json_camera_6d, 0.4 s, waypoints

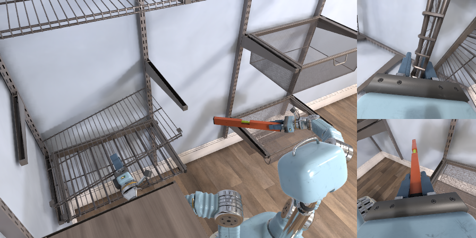R 549 37 1598, -84 8 54, 39 -62 68, 26. L -254 163 1097, -50 -72 48, 11 50 86, 29. Camera 1685, 0 -73 -68
{"right": {"position": [0.549, 0.037, 1.598], "rotation": [-0.386, -0.784, -0.486, 0.390, -0.616, 0.684], "gripper": 0.026}, "left": {"position": [-0.254, 0.163, 1.097], "rotation": [0.857, -0.485, 0.175, 0.106, 0.498, 0.861], "gripper": 0.029}}

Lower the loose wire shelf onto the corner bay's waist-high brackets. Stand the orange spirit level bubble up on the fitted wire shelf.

{"right": {"position": [0.467, 0.022, 1.524], "rotation": [-0.411, -0.804, -0.429, 0.410, -0.584, 0.701], "gripper": 0.000}, "left": {"position": [-0.253, 0.160, 1.094], "rotation": [0.866, -0.472, 0.164, 0.080, 0.454, 0.888], "gripper": 0.001}}
